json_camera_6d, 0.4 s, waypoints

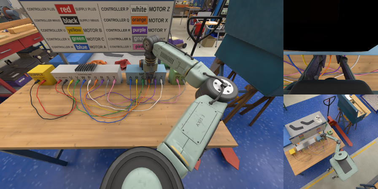R 52 -97 667, 1 67 74, 100 -2 1, 28. Base. Head 0 46. Camera 477, 0 -69 -72
{"arm": {"position": [0.052, -0.097, 0.667], "rotation": [-0.016, -0.741, 0.672, 1.000, -0.015, 0.007], "gripper": 0.028}, "base": [0.000, 0.000, 0.000], "head": [0.002, 0.807]}

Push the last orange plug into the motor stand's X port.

{"arm": {"position": [0.052, -0.103, 0.655], "rotation": [-0.017, -0.739, 0.673, 1.000, -0.015, 0.008], "gripper": 0.028}, "base": [0.000, 0.000, 0.000], "head": [0.005, 0.805]}
